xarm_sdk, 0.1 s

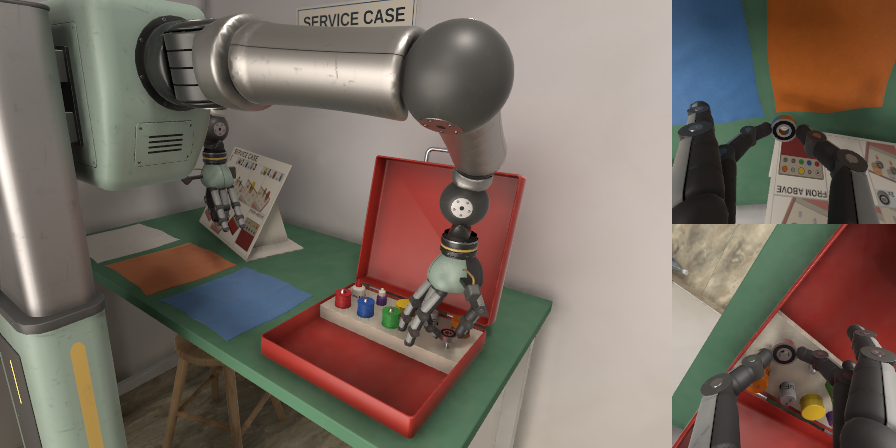R 334 -516 76, 0 0 -100, -69 72 0, 26, tips 0 -22 145, 23 77 145, 0 21 146, -23 78 145. L 338 142 143, -1 0 -100, 19 98 0, 26, tips 0 23 145, 23 -87 141, 0 -21 147, -23 -87 141. Base. Camera -305 -751 481, 75 58 -31, 62 -79 2
right.set_servo_cartesian([334.0, -515.9, 75.6, -179.9, -0.2, -136.0])
right.set_gripper_position(176)
right.move_thumb(0.0, -22.4, 144.5)
right.move_index(23.0, 77.2, 145.5)
right.move_middle(0.0, 21.4, 146.1)
right.move_ring(-23.0, 78.0, 145.2)
left.set_servo_cartesian([337.9, 142.1, 143.0, -180.0, -0.3, 168.9])
left.set_gripper_position(177)
left.move_thumb(0.0, 22.8, 144.5)
left.move_index(23.0, -87.1, 141.3)
left.move_middle(0.0, -21.1, 146.8)
left.move_ring(-23.0, -87.1, 141.3)
base.move(0.0, 0.0, 0.0)

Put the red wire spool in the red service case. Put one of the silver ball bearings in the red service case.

right.set_servo_cartesian([335.2, -513.6, 75.4, -179.9, -0.2, -136.0])
right.set_gripper_position(78)
right.move_thumb(0.0, -15.7, 142.1)
right.move_index(23.0, 77.1, 145.6)
right.move_middle(0.0, 9.7, 142.7)
right.move_ring(-23.0, 77.8, 145.3)
left.set_servo_cartesian([339.0, 144.3, 142.6, -180.2, 0.0, 168.9])
left.set_gripper_position(75)
left.move_thumb(0.0, 14.8, 141.8)
left.move_index(23.0, -88.2, 140.9)
left.move_middle(0.0, -9.0, 142.6)
left.move_ring(-23.0, -88.2, 140.9)
base.move(0.0, -0.1, 0.0)
